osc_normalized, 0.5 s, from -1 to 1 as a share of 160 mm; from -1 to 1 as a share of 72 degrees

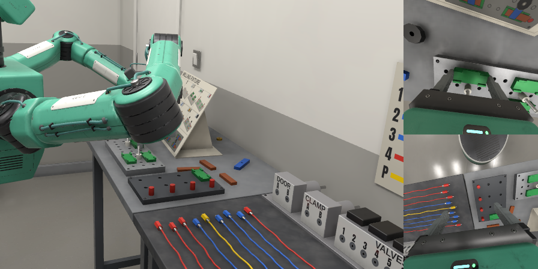R 412 -321 233, 0 0 -100, 20 98 0, 110. L 567 126 36, 0 0 -100, -20 -98 0, 79. Base. Camera -164 -1265 549, 57 77 -29, 81 -58 6

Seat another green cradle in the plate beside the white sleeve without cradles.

[-0.002, -0.001, 0.001, 0.000, 0.000, 0.000, -1.00, 0.002, 0.000, -0.006, 0.002, 0.001, 0.000, -0.67, 0.000, 0.000, 0.000]
